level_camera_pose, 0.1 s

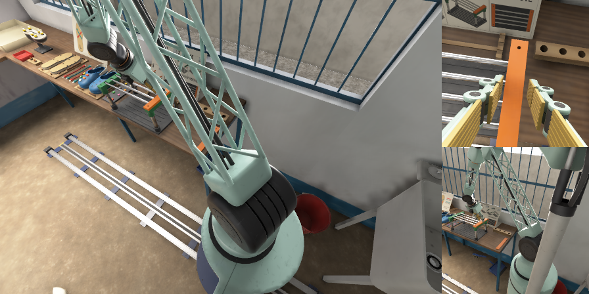R -319 606 789, 23 89 40, 86 0 -51, 43. Base. Camera 843, 0 81 58, 100 0 0
R420652447523589540586500449043 B500500500

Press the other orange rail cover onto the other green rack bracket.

R423648446524589540586500449043
